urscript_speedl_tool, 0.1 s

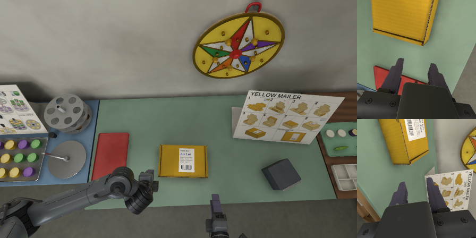R 150 789 -56, 2 50 87, 1 -87 50, 40. L -122 785 29, 1 95 32, -3 32 -95, 50. Base. Head 0 69. Camera 937, 0 93 36, 100 0 0

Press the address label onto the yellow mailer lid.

speedl(in_tool([0.000, 0.000, 0.000, 0.00, 0.00, 0.00]), a=5) # right
rq_move(147) # right
speedl(in_tool([-0.025, 0.009, -0.008, 0.00, 0.00, 0.00]), a=5) # left
rq_move(119) # left
set_base([0.000, 0.000, 0.00])
set_head([0.00, 0.00])
